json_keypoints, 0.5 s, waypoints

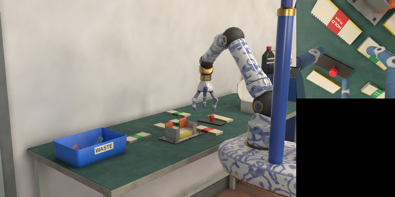R 514 -207 931, 0 3 -100, 99 10 0, 95, tips 0 -56 146, 48 28 147, -48 28 146. Base. Camera -591 1356 1387, 68 -70 -21, -71 -70 -1
{"arm": {"points": [514.3, -210.5, 1050.5, 456.6, -212.9, 930.5, 571.4, -201.1, 930.6], "thumb": [0.0, -56.3, 146.3], "index": [48.2, 27.9, 146.7], "middle": [-47.8, 27.5, 146.5]}, "base": [0.0, 0.0, 0.000]}

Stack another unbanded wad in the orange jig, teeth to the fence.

{"arm": {"points": [528.4, -323.8, 1012.9, 478.1, -294.7, 893.0, 579.3, -350.5, 892.8], "thumb": [0.0, -56.4, 146.3], "index": [48.1, 28.0, 146.6], "middle": [-47.6, 27.6, 146.5]}, "base": [0.0, -0.1, 0.000]}
